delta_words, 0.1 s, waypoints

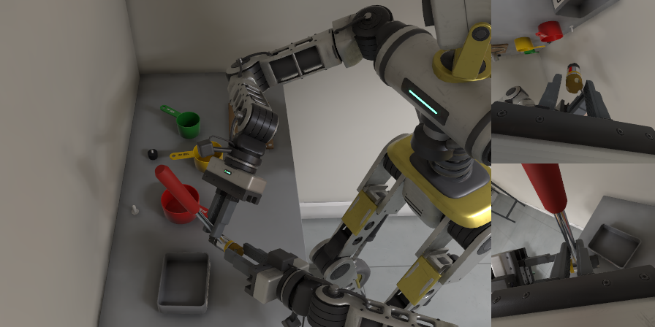R -58 768 547, -39 65 -65, -69 26 67, 11. L -10 812 522, -69 26 67, -70 -44 -56, 37. Base. Camera 991, 0 73 68, 100 0 0

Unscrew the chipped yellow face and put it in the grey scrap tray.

R up 1 away 1 tipaway 0 close 11 L up 1 tipaway 0 close 37 B500500500
